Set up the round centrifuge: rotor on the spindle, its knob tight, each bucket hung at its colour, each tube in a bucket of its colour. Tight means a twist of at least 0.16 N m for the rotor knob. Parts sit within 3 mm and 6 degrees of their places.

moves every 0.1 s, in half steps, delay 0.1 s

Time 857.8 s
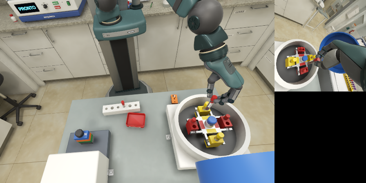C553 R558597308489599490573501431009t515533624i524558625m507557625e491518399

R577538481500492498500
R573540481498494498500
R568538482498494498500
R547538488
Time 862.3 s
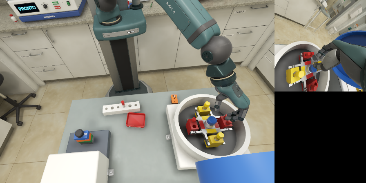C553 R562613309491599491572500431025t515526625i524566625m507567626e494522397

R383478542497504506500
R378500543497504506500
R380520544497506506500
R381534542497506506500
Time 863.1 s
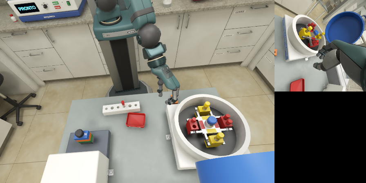C553 R512619328484598485566499425025t515526625i524566625m507567626e473501409

R399544533499512504500
R410540528499512504500
R418540528499510504500
R420542526499512504500
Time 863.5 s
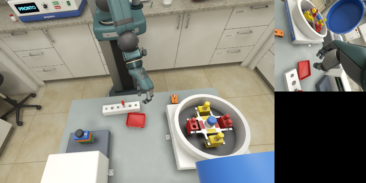C553 R491628335480597485559500419025t515526625i524566625m507567626e467501407

R422542525500512502500
R424542525500514502500
R433538521500512502500
R446530517500510502500
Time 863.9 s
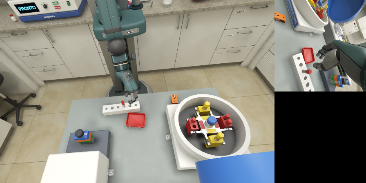C553 R475637341478597487551500414025t515526625i524566625m507567626e462504402

R468518510
R485508503
hold
R496500499500500500500
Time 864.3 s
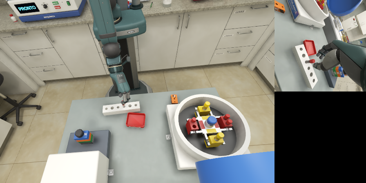C553 R470641343476596487548500412025t515526625i524566625m507567626e461505400

R498500500
hold
hold
hold
R500512500
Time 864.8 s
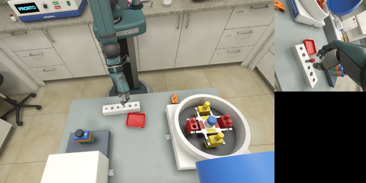C553 R469641343476596487548500412025t515526625i524566625m507567626e461505400

R500526500t500502500i500499500m499498500
R500530498t500506499i499497500m499496499
R500528498t500506500i500495500m500494500
R500518500t500505500i500495500m500494500
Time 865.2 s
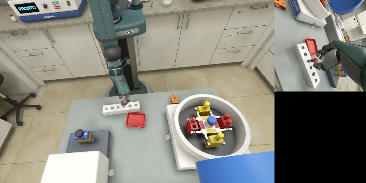C553 R469646342476596487548500412020t515530624i524565626m506564625e461510395

Rt500504500i500495500m500495500
Rt500504500i500494500m500494500
Rt499505500i500494500m500494500
Rt500501499i500499499m500499499
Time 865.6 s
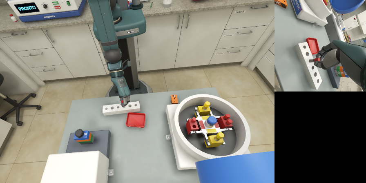C553 R469647343476596487548500412010t516533625i524559626m506558626e462510394

Rt500506498i499499499m500498498
R500496500t501509497i499498499m500497498
R500472500t501508498i499497499
R502446498i499496499
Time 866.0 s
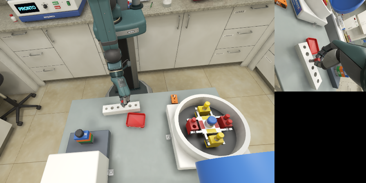C553 R469647343476596487548500412010t516534624i524559626m507558626e462510394

R516430493500496500500t500506498
R536426482500492500500
R561426466500488500500
R581424456500484500500
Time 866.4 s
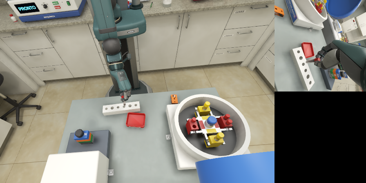C553 R475631340477596486552500414009t516534624i524558626m507558626e462499408

R594430450500482500500
R603440447500482500500
R610454443500482500500
R612466441500482500500
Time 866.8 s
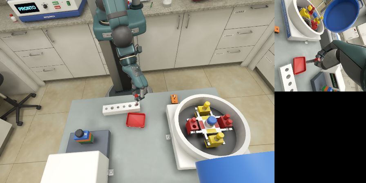C553 R495617328479596483563500422009t516534624i524558626m507558626e468499411

R614470441500484498500
R614470443498486498500
R614472443498486498500
R614472443498486500500
